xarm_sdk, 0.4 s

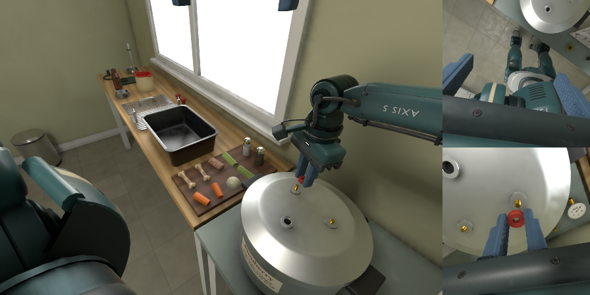R 493 79 1065, -1 0 -100, 65 76 0, 22. L 302 181 1419, 0 0 -100, 0 -100 0, 110. Base. Head 35 38. Camera 100 49 1421, 65 45 -61, 57 -82 0
right.set_servo_cartesian([493.1, 78.7, 1065.4, -179.8, -0.3, 139.5])
right.set_gripper_position(168)
left.set_servo_cartesian([302.3, 180.9, 1418.6, 179.9, 0.0, 0.1])
left.set_gripper_position(850)
base.move(0.0, 0.0, 0.0)
head.move(34.6, 37.9)

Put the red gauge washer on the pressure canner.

right.set_servo_cartesian([491.0, 82.5, 1060.2, -180.0, 1.6, 139.5])
right.set_gripper_position(130)
left.set_servo_cartesian([302.2, 180.7, 1418.4, 179.9, 0.0, 0.1])
base.move(0.0, -0.1, 0.0)
